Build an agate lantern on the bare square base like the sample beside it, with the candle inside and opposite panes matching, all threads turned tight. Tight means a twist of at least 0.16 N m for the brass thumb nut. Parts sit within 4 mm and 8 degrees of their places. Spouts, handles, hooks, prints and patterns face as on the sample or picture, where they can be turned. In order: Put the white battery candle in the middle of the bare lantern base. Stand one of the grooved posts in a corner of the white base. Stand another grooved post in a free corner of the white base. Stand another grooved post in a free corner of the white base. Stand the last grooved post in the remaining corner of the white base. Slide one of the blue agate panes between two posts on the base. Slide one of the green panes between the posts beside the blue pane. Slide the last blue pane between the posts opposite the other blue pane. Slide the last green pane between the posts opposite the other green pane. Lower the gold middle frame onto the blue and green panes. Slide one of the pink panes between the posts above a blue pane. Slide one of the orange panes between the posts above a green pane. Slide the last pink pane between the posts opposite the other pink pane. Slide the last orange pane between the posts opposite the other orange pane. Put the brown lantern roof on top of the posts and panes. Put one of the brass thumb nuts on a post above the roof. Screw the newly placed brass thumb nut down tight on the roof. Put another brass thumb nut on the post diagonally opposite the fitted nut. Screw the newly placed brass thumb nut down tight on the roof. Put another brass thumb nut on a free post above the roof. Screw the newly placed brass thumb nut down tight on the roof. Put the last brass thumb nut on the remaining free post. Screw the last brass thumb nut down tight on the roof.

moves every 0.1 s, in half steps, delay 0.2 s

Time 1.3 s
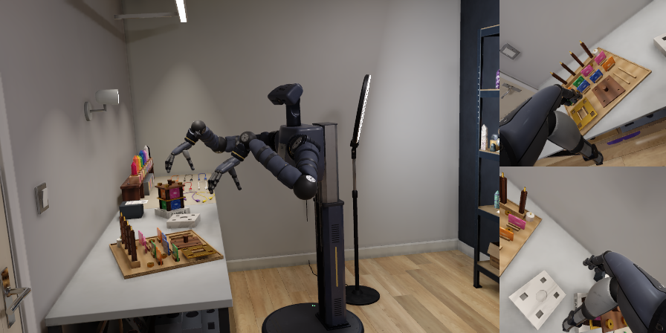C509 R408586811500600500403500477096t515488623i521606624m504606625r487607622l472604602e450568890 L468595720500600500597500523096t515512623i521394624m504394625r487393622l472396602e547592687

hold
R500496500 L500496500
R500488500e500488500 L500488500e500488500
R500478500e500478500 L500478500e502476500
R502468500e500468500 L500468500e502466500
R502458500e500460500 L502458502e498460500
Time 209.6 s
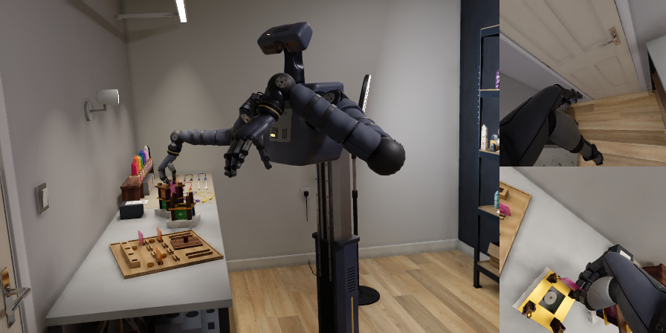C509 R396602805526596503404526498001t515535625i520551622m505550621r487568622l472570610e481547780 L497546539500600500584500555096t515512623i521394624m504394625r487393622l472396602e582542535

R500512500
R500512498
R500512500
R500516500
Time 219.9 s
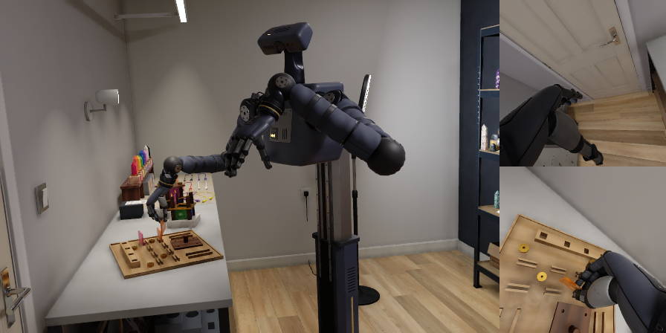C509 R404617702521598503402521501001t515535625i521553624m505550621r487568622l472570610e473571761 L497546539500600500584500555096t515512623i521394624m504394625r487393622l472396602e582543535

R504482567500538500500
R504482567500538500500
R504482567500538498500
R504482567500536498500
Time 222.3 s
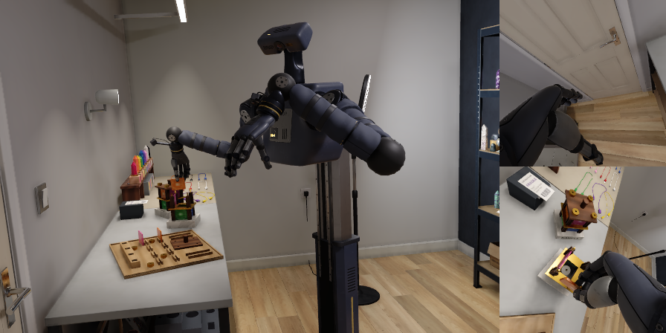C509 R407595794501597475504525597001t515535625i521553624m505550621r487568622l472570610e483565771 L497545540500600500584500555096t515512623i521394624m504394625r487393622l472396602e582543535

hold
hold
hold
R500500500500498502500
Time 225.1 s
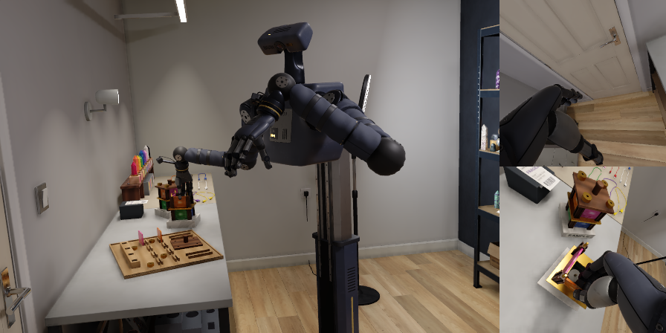C509 R407618796495597476497524597001t515535625i521552624m505550621r487568622l472570610e490573766 L497546539500600500584500555096t515512623i521394624m504394625r487393622l472396602e582543535

hold
R502500502
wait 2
Rt500497499i500502500m500504502
Rt502498499i499502500m500504501
Rt503498499i499502500
R502500500t503495500i500502500m500504501
Rt501492500i500502500m500504501
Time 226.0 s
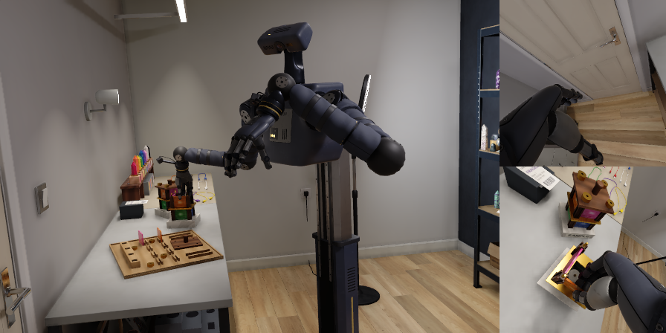C509 R408618797495597476497524597006t516533625i520554624m505553622r487568622l472570610e490573766 L497546539500600500584500555096t515512623i521394624m504394625r487393622l472396602e581543535

Rt498492501i501502500m500504502
Rt497496500i500504501m500505502
Rt497500500i501505501m500505502
Rt498502499i500505501
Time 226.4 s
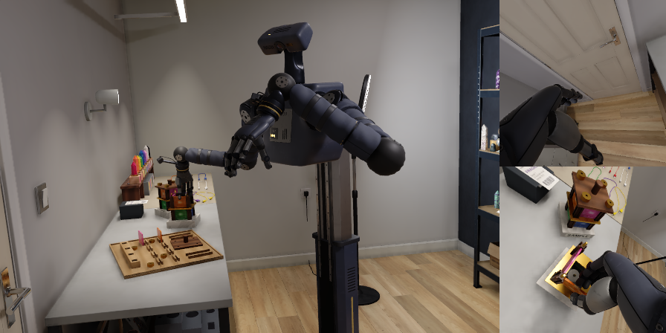C509 R408618797495597476497524597017t517525625i520556624m505557623r487568622l472570610e490573766 L497546539500600500584500555096t515512623i521394624m504394625r487393622l472396602e581543535

Rt499502499i500504501
Ri500502501
Rt500501500
hold
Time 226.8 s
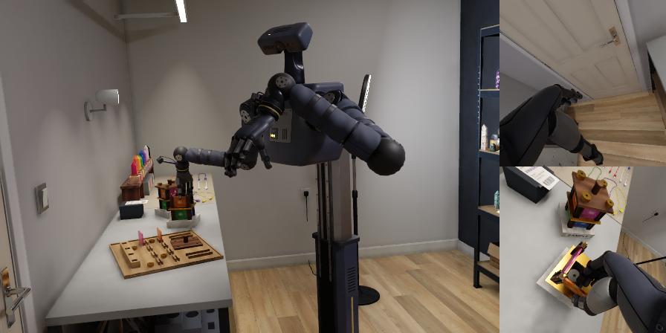C509 R408618797495597476497524597020t515527624i521562625m505562625r487568622l472570610e490573766 L497546539500600500584500555096t515512623i521394624m504394625r487393622l472396602e581543535

Rm499500500
R500492500
R500476500
R500456500
R500440500
R492442485500492500500
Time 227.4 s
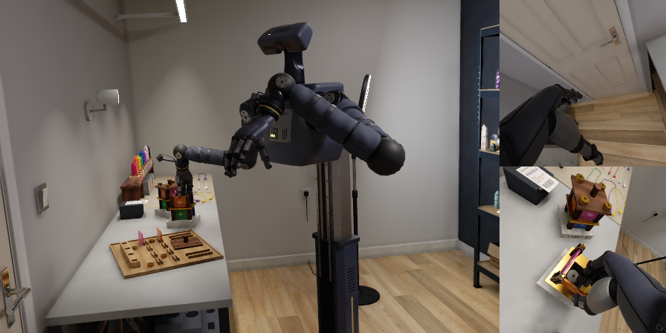C509 R408613797495597476497524597020t515527624i521562625m504562625r487568622l472570610e490572767 L497546540500600500584500555096t515512623i521394624m504394625r487393622l472396602e581543535

R476458455500482500500
R466480437502468498500
R464500435502456498500e489490505
R465516439500448498500e495490507
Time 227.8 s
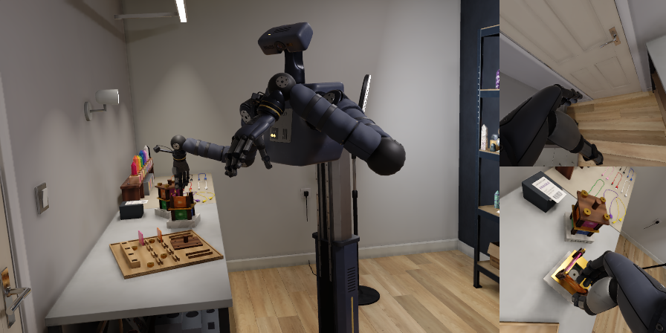C509 R404603789498597476484523596019t515527624i521562625m504562625r487568622l472570610e487570768 L497545540500600500584500555096t515512623i521394624m504394625r487393622l472396602e582543535

R471522446500446498500
R472520448500446498500
R470518448502446498500
R471520446502448500500
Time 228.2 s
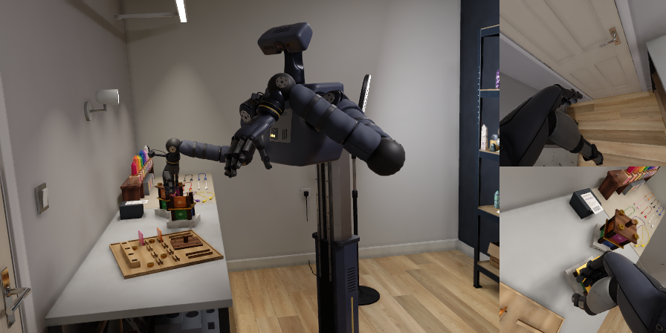C509 R397607776510597479448523582019t515527624i521562625m504562625r487568622l472570610e486568769 L497545540500600500584500555096t515512623i521394624m504394625r487393622l472396602e581543535

R473520446500448500500
R472520448500446500500
R472520448502446500500
R472522448502448500500
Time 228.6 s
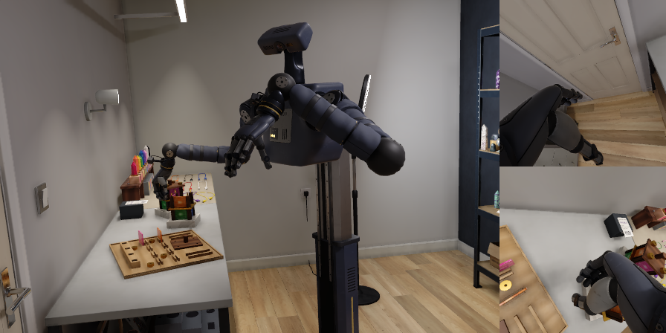C509 R391612764518597486419522555019t515527624i521562625m504562625r487568622l472570610e482566769 L497546539500600500584500555096t515512623i521394624m504394625r487393622l472396602e581543535

R473520446502448500500e476486501
R473520446502448500500
R473518446502448502500
R475520446502448502500
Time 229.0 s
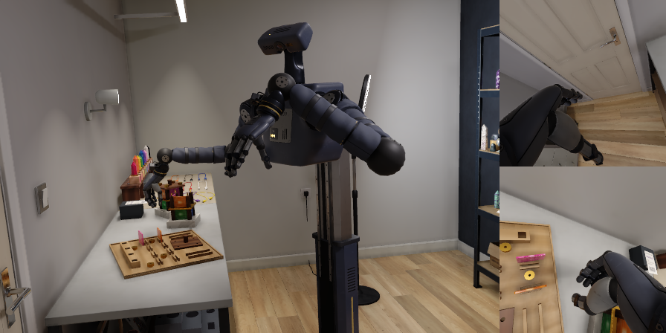C509 R385616753522598496404522519019t515527624i521562625m504562625r487568622l472570610e476564769 L497545540500600500584500555096t515512623i521394624m504394625r487393622l472396602e581543535

R475520446502446502500
R473522446502446502500
R471524444500448502500
R473528442500454502500
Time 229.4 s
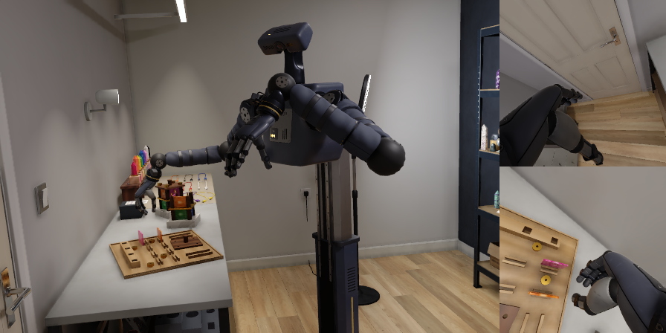C509 R379621742520598507404521479019t515527624i521562625m504562625r487568622l472570610e469563766 L497546540500600500584500555096t515512623i521394624m504394625r487393622l472396602e581543535

R475532444502466502500
R479532457502478500500
R487528474500490500500
R494522487
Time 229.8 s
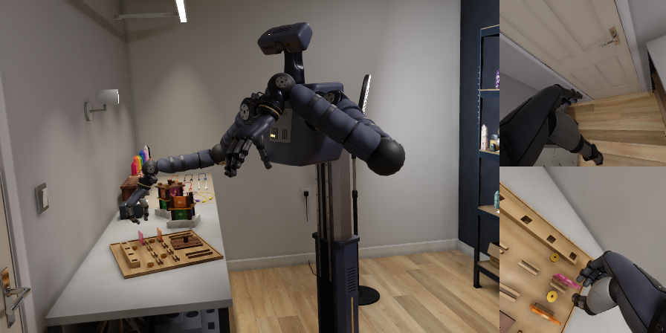C509 R373628730517598513413521455019t515527624i521562625m504562625r487568622l472570610e461565758 L497546539500600500584500555096t515512623i521394624m504394625r487393622l472396602e581543535

hold
hold
hold
hold
